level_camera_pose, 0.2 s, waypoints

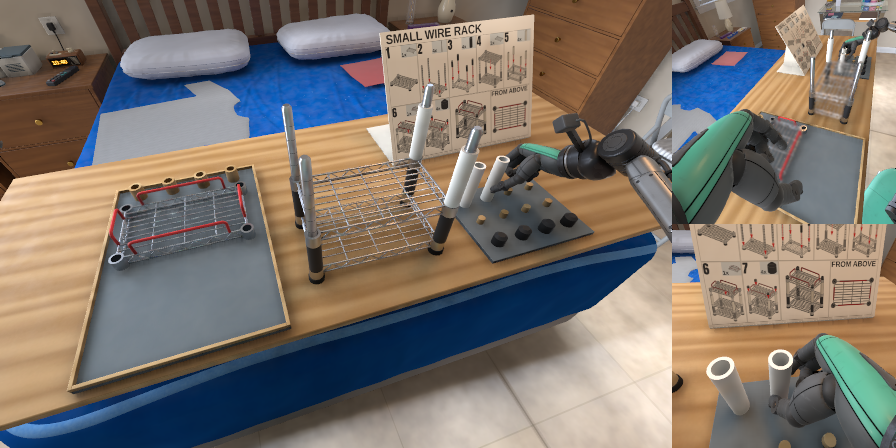R 335 437 524, -55 83 8, 14 0 99, 10, tips 15 29 124, 15 65 125, 7 44 68, -10 40 60, -21 40 54. L -400 182 279, 41 88 -24, -51 0 -86, 27, tips 15 -17 124, 15 -76 125, 7 -44 74, -10 -40 66, -21 -40 59. Base. Head 6 39. Camera 682, -1 73 68, 100 1 0
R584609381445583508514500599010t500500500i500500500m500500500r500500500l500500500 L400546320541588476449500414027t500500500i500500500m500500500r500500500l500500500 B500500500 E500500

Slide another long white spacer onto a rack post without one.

R584605381445583508514500599000t501507498i501495498m500500497r500501499 L400546320541588476449500414028l500500499
